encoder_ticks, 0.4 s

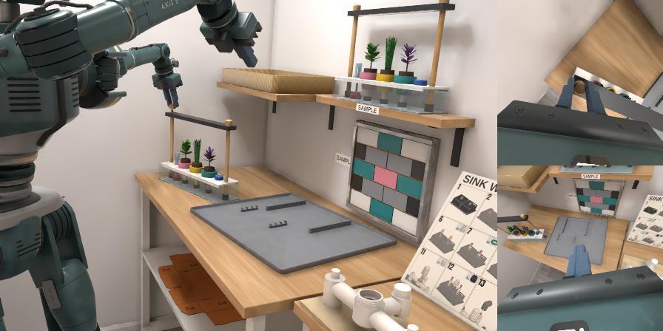R joints 101 -3 -69 72 96 -61 -3, 463 231 498, 15 77 -62, 98 -18 0, 0. L joints 89 128 -76 38 84 -79 -12, -139 852 302, 7 34 -94, 98 -18 0, 23. Torso joints 462. Base. Camera 884 -705 517, -39 89 -24, 91 41 5
3194,2015,1260,2862,3142,1358,2019,0,3060,3507,1188,2477,3002,1149,1915,23,462,0,0,2048

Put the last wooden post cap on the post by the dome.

3194,2016,1260,2862,3142,1358,2020,0,3077,3512,1174,2487,2997,1157,1919,0,462,0,0,2048
